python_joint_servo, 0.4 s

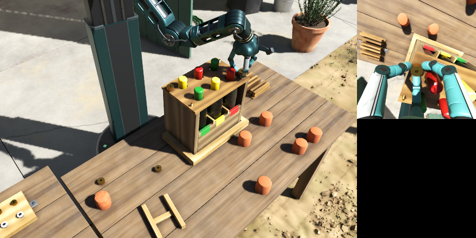R joints -30 37 87 34 -100 133, 486 308 294, 1 0 -100, 2 -100 0, 26, tips 0 -21 151, 19 11 152, -18 10 152. Torso joints 744. Base. Camera 1212 -408 1037, -60 35 -72, 51 86 0
arm.servo_j([-0.529, 0.649, 1.515, 0.600, -1.737, 2.316])
arm.gripper.move(0.026)
arm.move_thumb(0.000, -0.021, 0.151)
arm.move_index(0.019, 0.011, 0.152)
arm.move_middle(-0.018, 0.010, 0.152)
torso.move(0.744)
base.move(0.000, 0.000, 0.000)

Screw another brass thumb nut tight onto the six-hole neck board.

arm.servo_j([-0.527, 0.651, 1.513, 0.610, -1.742, 2.308])
arm.gripper.move(0.007)
arm.move_thumb(0.000, -0.013, 0.148)
arm.move_index(0.007, 0.004, 0.147)
arm.move_middle(-0.006, 0.003, 0.146)
